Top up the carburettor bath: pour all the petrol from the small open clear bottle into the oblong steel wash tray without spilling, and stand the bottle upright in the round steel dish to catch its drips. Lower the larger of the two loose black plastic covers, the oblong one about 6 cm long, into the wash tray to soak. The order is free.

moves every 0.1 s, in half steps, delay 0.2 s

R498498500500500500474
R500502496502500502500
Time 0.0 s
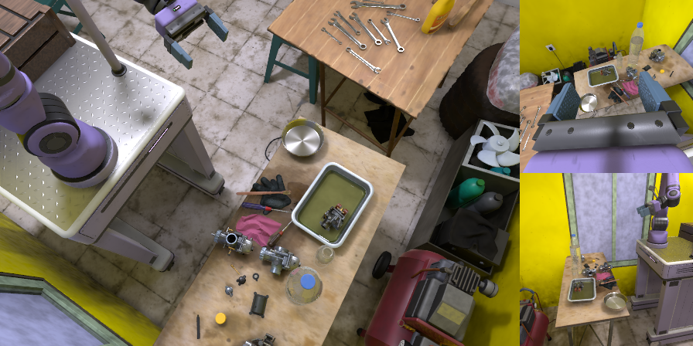C567 R465639380567537436432496427094e364557362

R504508488504498506500
R512520474508496512500
R519534456514496520500
R525546440518494526500
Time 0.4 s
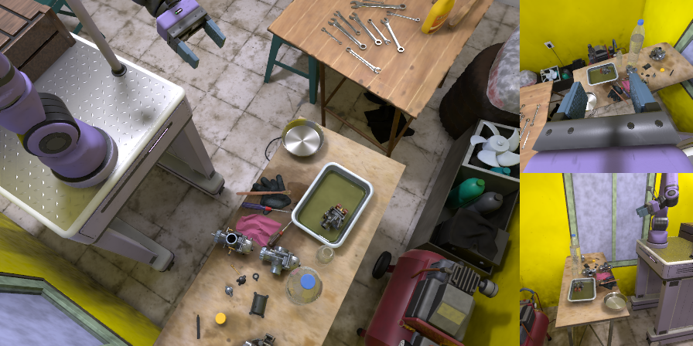C567 R466642377566543438434495425068e364557362

R531552433519492530500
R533556429519492530500
R535558427522492528500
R537558423522492526500
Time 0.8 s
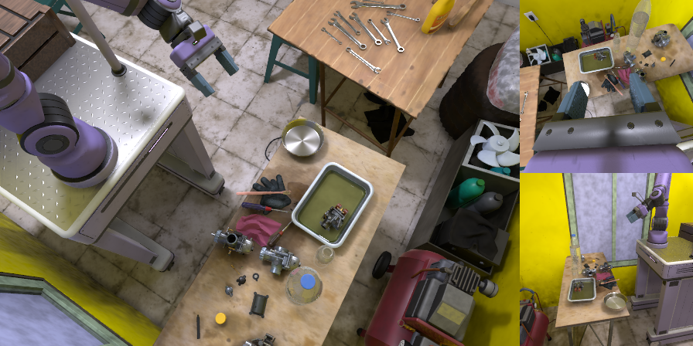C567 R473653362557564449439492421068e367557360

R537558421518492522500
R537558421516492518500
R535558423514492514500
R533558419512492510500
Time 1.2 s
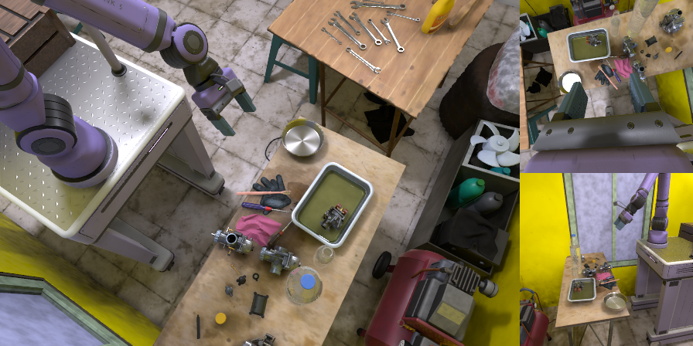C567 R482667345547580462445493417068e379559361

R529560420508492506500
R525560420506492504500
R521564420506492502500
R517566420504494498500
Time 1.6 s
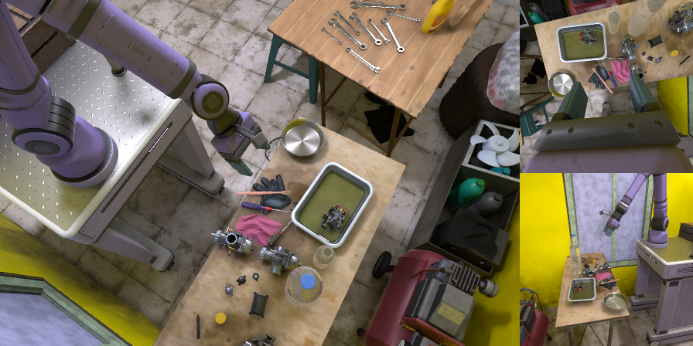C567 R489681327544585471450496413068e396563357

R515568422502492496500
R509568422502492496500
R503570422502492496500
R501572424502492494500e573546463
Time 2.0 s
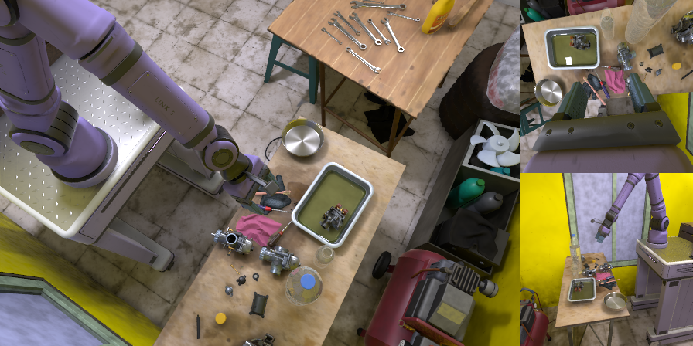C567 R493696309547585476455499411068e412571348

R497574424500492494500e575554465
R491574426498492492500e575558469
R487576428498492490500e575564469
R483576430498492490500
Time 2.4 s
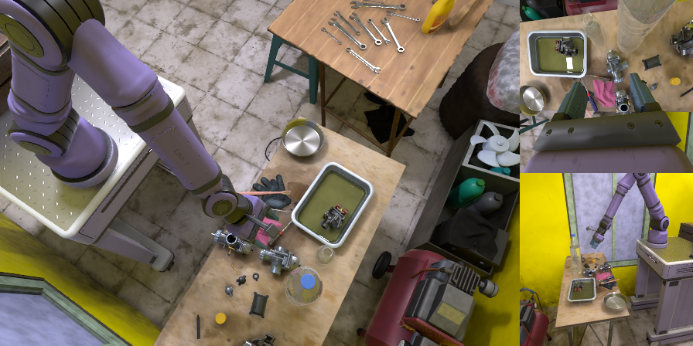C567 R493713292552583480461502408068e428582341

R479578430496492490500
R477576434496492490500
R473578434494492488500
R473578432494492488500
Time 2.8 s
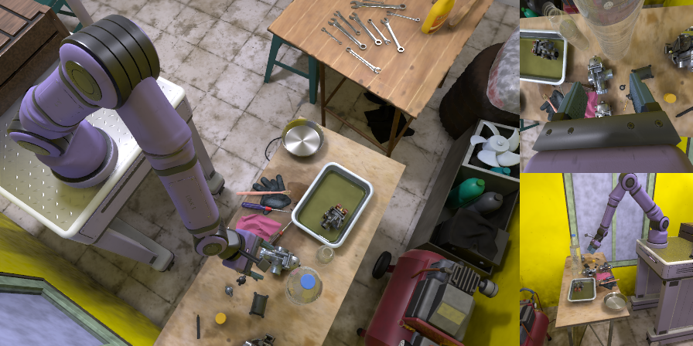C567 R489731277559579482467503406068e443598331

R473578434494492488500
R473574436494494488500
R477566444494494488500
R481554454494494490500
